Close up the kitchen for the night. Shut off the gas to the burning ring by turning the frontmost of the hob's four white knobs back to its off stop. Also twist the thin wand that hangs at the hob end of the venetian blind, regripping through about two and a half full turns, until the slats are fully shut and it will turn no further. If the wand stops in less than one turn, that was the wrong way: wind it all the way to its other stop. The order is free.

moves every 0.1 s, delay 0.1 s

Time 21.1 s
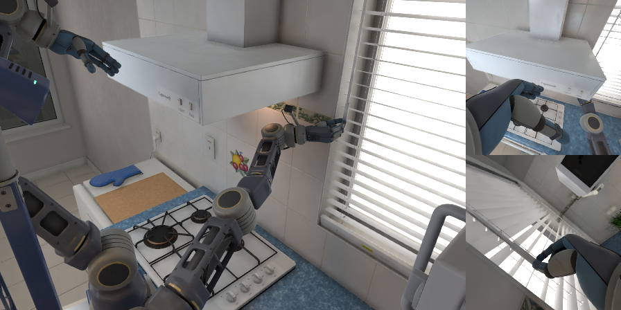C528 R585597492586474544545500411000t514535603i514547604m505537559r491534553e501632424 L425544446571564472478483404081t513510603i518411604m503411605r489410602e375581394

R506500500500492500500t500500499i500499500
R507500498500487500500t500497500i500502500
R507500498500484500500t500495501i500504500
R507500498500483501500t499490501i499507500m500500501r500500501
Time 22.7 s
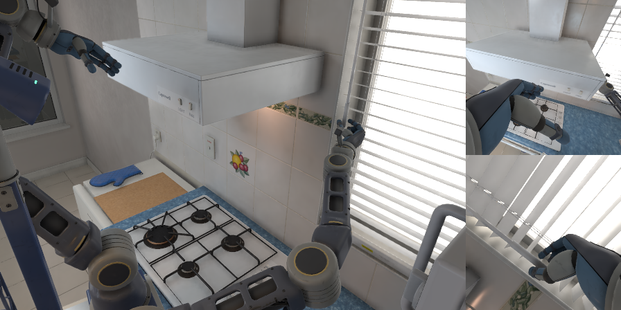C528 R589597492479474594597500522012t513522605i513556605m505537562r491534555e540630371 L426544446571564472478483404081t513510603i518411604m503411605r489410602e375581394

hold
R498499499
R499499499t500502500
Rt500505500i500496500
Rt500505500
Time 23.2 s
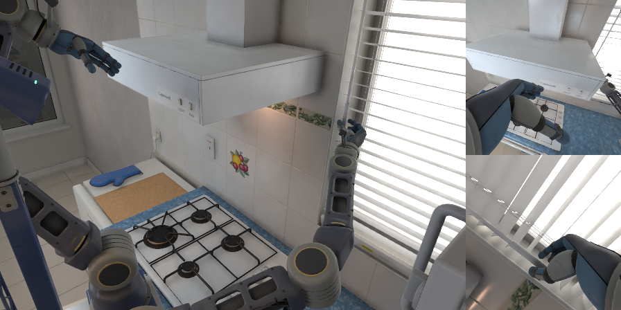C528 R588597492477474594597500524010t513524605i513556605m505537562r491534555e540630371 L426544446571564472478483404081t513510603i518411604m503411605r489410602e375581394

Rt500505500i500495500
Rt500505500i501495500
Rt500505500i501495500
Rt500500499i501495500
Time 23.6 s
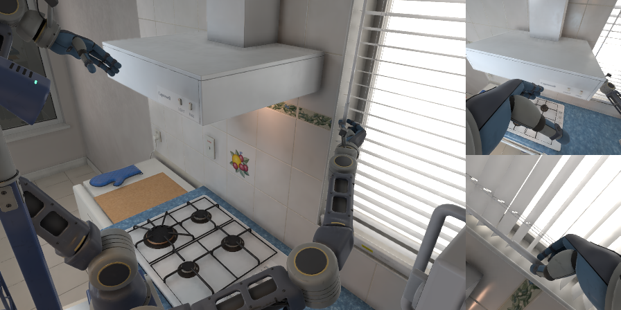C528 R588597492477474594597500524003t513528605i513551606m505537562r491534555e540630371 L426544446571564472478483404081t513510603i518411604m503411605r489410602e375581394

Rt500508497i500494498
Rt502520492i503483492m500500498r500500498
Rt503530486i505474486m500500497
Rt504531485i506473485r500500498
R498498499500504500500i504474485m500500497r500500498
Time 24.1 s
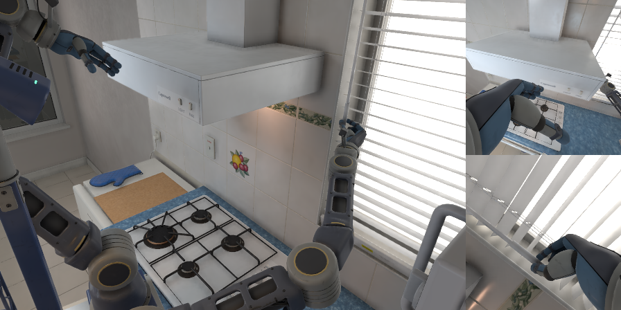C528 R588597492477474594597500524000t513530604i514548605m505537560r491534553e540630371 L426544446571564472478483404081t513510603i518411604m503411605r489410602e375581394

R497499499500511499500t504529485m500500497r500500498
R496499499500519499500r500500498
R495499499500525500500m500500497r500500498e496495507
R494499500500528500500e493494516
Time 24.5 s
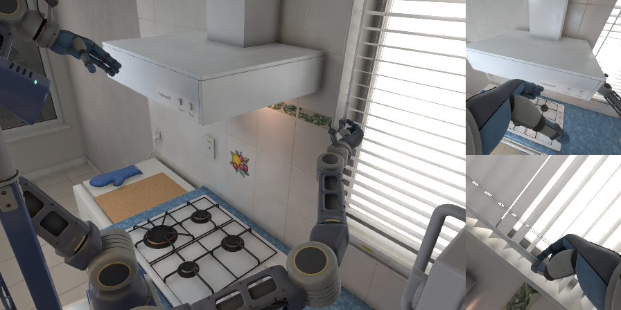C528 R588597492501474597600500498000t513530604i514548605m505537557r491534551e539629371 L426544446571564472478483404081t513510603i518411604m503411605r489410602e375581394

R494499500500529500500m500500498r500500498e490493526
R495499501500529500500m500500498r500501498
R495499502500529500500
R496499502500530500500
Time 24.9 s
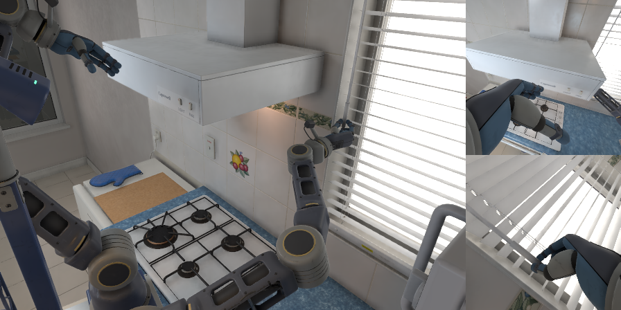C528 R587597492541474587590499457000t513530604i514548605m505537554r491535549e534626384 L426544446571564472478483404081t513510603i518411604m503411605r489410602e375581394

R496499502501530500500i505474486m500501498r500501498
R496499503501529500500
R497499503500527500500
R498499502500523500500
